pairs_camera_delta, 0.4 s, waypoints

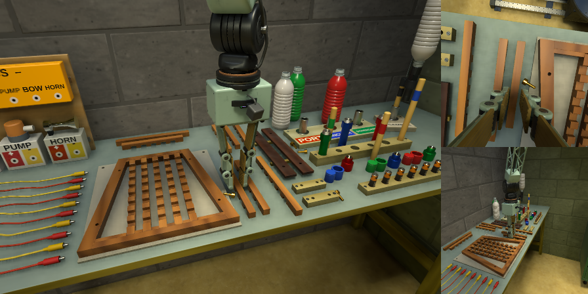R 39 75 652, 2 87 50, -96 15 -23, 23. Base. Camera 429, -2 -87 -50

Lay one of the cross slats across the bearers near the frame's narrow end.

position x=+0 y=+2 z=+1 rotation rx=+0.1 ry=+0.0 rz=-0.1 grip=-23 | base forward=+0 left=+0 turn_left=+0.0
